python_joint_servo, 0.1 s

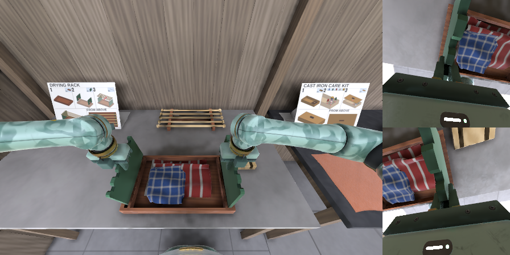R joints 78 42 -87 122 108 -109 115, 377 -152 173, 4 0 -100, 0 -100 0, 12. L joints 100 61 -112 128 103 -87 94, 373 257 177, 8 0 -100, 0 -100 0, 11. Torso joints 397. Base. Head 0 44. Camera 128 0 617, 72 0 -69, 0 -100 0
right.servo_j([1.367, 0.737, -1.512, 2.136, 1.893, -1.900, 2.007])
right.gripper.move(0.012)
left.servo_j([1.753, 1.065, -1.954, 2.232, 1.795, -1.523, 1.639])
left.gripper.move(0.011)
torso.move(0.397)
base.move(0.000, 0.000, 0.000)
head.move(0.000, 0.767)

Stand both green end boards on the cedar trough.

right.servo_j([1.363, 0.722, -1.510, 2.077, 1.931, -1.898, 1.963])
right.gripper.move(0.000)
left.servo_j([1.739, 1.023, -1.959, 2.152, 1.871, -1.534, 1.581])
left.gripper.move(0.000)
